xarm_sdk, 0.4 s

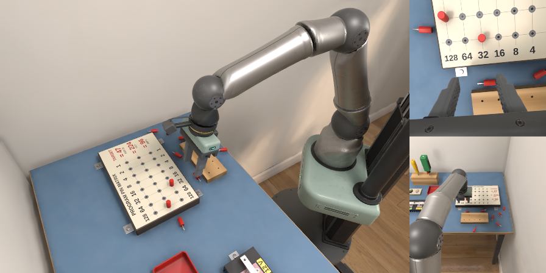R 465 379 911, 12 14 -98, 76 -65 0, 48. Base. Camera 299 847 1499, 20 -69 -70, -95 -31 3
arm.set_servo_cartesian([464.9, 378.9, 911.0, -180.0, -10.5, 49.8])
arm.set_gripper_position(374)
base.move(0.0, 0.0, 0.0)

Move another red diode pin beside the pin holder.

arm.set_servo_cartesian([459.4, 352.0, 862.5, -180.1, 0.1, 49.5])
base.move(-0.1, 0.1, 0.0)
